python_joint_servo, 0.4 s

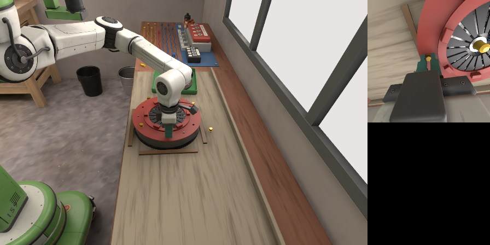R joints -73 81 104 108 -77 -80 139, 711 118 113, 0 0 -100, -5 100 0, 13. Torso joints 545. Base. Camera 734 -451 696, 4 73 -68, 100 0 6
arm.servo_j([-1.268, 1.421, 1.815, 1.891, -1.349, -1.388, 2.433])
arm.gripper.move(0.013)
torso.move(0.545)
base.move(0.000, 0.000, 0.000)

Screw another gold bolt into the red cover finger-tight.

arm.servo_j([-1.268, 1.422, 1.815, 1.890, -1.351, -1.389, 2.441])
arm.gripper.move(0.024)
